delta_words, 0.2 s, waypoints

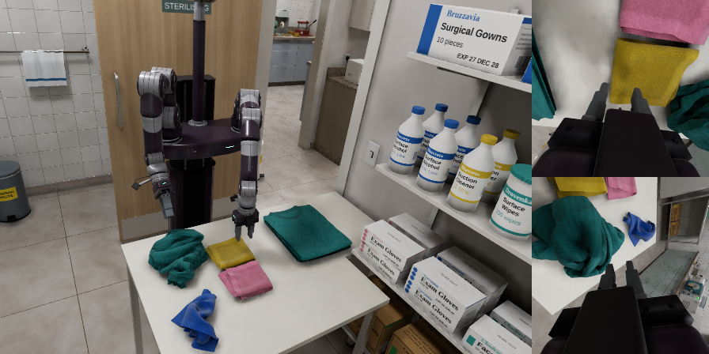R -276 809 1109, 36 71 -60, 36 -70 -61, 22. L 8 934 1180, 0 100 1, -89 1 -45, 44. Base. Camera 1815, 5 48 87, 99 -10 0

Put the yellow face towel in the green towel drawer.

R right 0 L right 2 down 5 away 1 tipaway 0 B500500500
